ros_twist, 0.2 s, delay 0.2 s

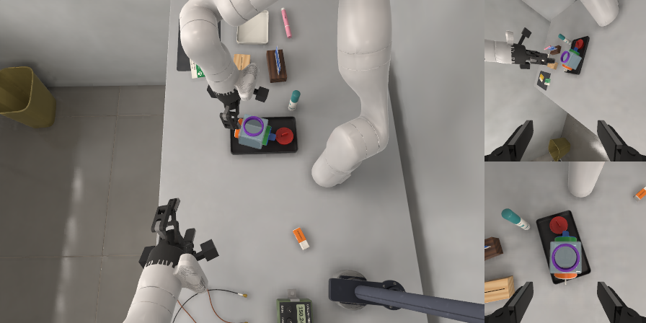R 334 -437 166, -25 4 -97, 18 98 0, 85. L 433 -123 263, -2 -79 -61, -33 58 -74, 85. Camera 296 -46 971, 3 -29 -96, -100 -9 0

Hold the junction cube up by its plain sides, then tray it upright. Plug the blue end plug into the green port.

right_twist: {linear: {x: 0.000, y: 0.000, z: 0.000}, angular: {x: 0.00, y: 0.00, z: 0.00}}
right_gripper: {position: 0.085}
left_twist: {linear: {x: 0.000, y: 0.000, z: 0.000}, angular: {x: 0.00, y: 0.00, z: 0.00}}
left_gripper: {position: 0.085}
